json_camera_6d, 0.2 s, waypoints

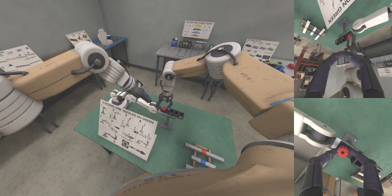R 121 71 703, 1 69 72, 99 -8 7, 29, tips 0 -23 146, 0 23 146. L 12 5 498, 55 40 73, -40 -64 66, 0, tips 0 8 146, 0 -1 145. Base. Camera 758, 0 -70 -72
{"right": {"position": [0.121, 0.071, 0.703], "rotation": [-0.109, -0.717, 0.689, 0.994, -0.084, 0.070], "gripper": 0.029, "thumb": [0.000, -0.023, 0.146], "index": [0.000, 0.023, 0.146]}, "left": {"position": [0.012, 0.005, 0.498], "rotation": [-0.729, 0.657, 0.193, -0.403, -0.639, 0.656], "gripper": 0.000, "thumb": [0.000, 0.008, 0.146], "index": [0.000, -0.001, 0.145]}, "base": [0.000, 0.000, 0.000]}

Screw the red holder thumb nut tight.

{"right": {"position": [0.121, 0.072, 0.704], "rotation": [-0.092, -0.717, 0.691, 0.996, -0.071, 0.058], "gripper": 0.024, "thumb": [0.000, -0.024, 0.146], "index": [0.000, 0.019, 0.146]}, "left": {"position": [0.012, 0.005, 0.498], "rotation": [-0.728, 0.658, 0.193, -0.403, -0.638, 0.656], "gripper": 0.000, "thumb": [0.000, -0.021, 0.127], "index": [0.000, 0.036, 0.115]}, "base": [0.000, 0.000, 0.000]}
